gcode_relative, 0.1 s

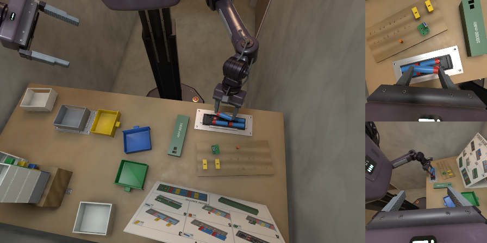R 299 -173 449, 1 81 -59, 97 -14 -19, 110. L 350 268 80, 32 -6 -95, -50 -86 -11, 64. Base. Camera 692 113 806, -40 -3 -92, 4 100 -5

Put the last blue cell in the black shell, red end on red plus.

T1 G91 G1 X0.0 Y-0.3 Z0.0
T2 G91 G1 X-2.2 Y-3.2 Z-7.7 A-1.4 B0.3 C4.7 S59.2
